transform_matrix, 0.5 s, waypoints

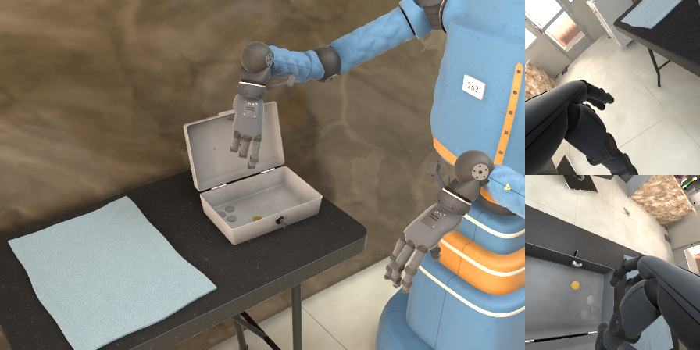R 646 -272 165, 7 -29 -96, 57 80 -20, 39, tips 17 9 115, 27 84 117, 6 43 75, -13 40 66. L 541 171 87, 0 0 -100, -100 0 0, 96, tips 17 13 122, 29 -106 123, 6 -107 125, -18 -107 121. Camera 1315 779 895, -48 -70 -54, -82 57 -1
right matrix: -0.820 0.569 0.069 0.646 0.530 0.799 -0.285 -0.272 -0.218 -0.197 -0.956 0.165; gripper: 0.039; thumb: 0.017 0.009 0.115; index: 0.027 0.084 0.117; middle: 0.006 0.043 0.075; ring: -0.013 0.040 0.066
left matrix: 0.001 -1.000 -0.002 0.541 -1.000 -0.001 0.001 0.171 -0.001 0.002 -1.000 0.087; gripper: 0.096; thumb: 0.017 0.013 0.122; index: 0.029 -0.106 0.123; middle: 0.006 -0.107 0.125; ring: -0.018 -0.107 0.121

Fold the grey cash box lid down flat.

right matrix: -0.957 0.246 0.155 0.643 0.180 0.920 -0.348 -0.292 -0.228 -0.305 -0.925 0.203; gripper: 0.046; thumb: 0.016 0.003 0.123; index: 0.027 0.091 0.125
left matrix: 0.001 -1.000 -0.001 0.541 -1.000 -0.001 0.001 0.171 -0.001 0.001 -1.000 0.087
